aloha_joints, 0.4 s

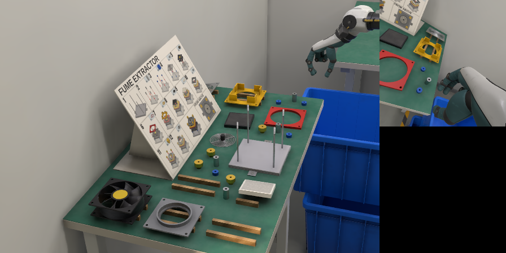R joints 4 60 69 69 -47 -5, 419 -639 111, 3 11 -99, 97 -26 0, 31, tips 15 24 124, 23 70 125, 6 70 125, -10 40 66, -22 39 60. Torso joints 438. Base. Camera 313 1067 893, 28 -82 -50, -95 -29 -6
[0.074, 1.040, 1.204, 1.212, -0.816, -0.088, 0.32, 0.015, 0.024, 0.124, 0.023, 0.070, 0.125, 0.006, 0.070, 0.125, -0.010, 0.040, 0.066, -0.022, 0.039, 0.060, 0.438, 0.000, 0.000, 0.000]

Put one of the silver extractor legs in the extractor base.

[0.054, 1.050, 1.227, 1.209, -0.808, -0.067, 0.33, 0.015, 0.023, 0.125, 0.023, 0.070, 0.126, 0.006, 0.071, 0.125, -0.010, 0.040, 0.066, -0.021, 0.039, 0.059, 0.438, 0.019, -0.024, 0.164]
